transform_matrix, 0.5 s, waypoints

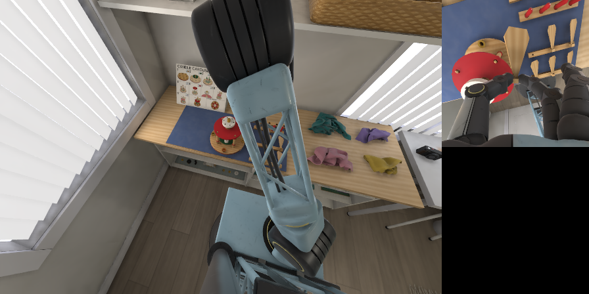R 608 230 236, -1 -8 -100, -28 -96 8, 7, tips 0 -15 176, 30 98 175, 0 15 177, -30 95 176. Base. Camera 5 221 899, 49 13 -86, 26 -96 0
matrix: 0.959 -0.284 -0.009 0.608 -0.284 -0.955 -0.081 0.230 0.014 0.081 -0.997 0.236; gripper: 0.007; thumb: 0.000 -0.015 0.176; index: 0.030 0.098 0.175; middle: 0.000 0.015 0.177; ring: -0.030 0.095 0.176
base: 0.000 0.000 0.000

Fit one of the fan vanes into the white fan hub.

matrix: 0.871 -0.490 -0.024 0.611 -0.490 -0.867 -0.086 0.310 0.021 0.086 -0.996 0.263; gripper: 0.000; thumb: 0.000 -0.007 0.172; index: 0.030 0.095 0.176; middle: 0.000 0.002 0.172
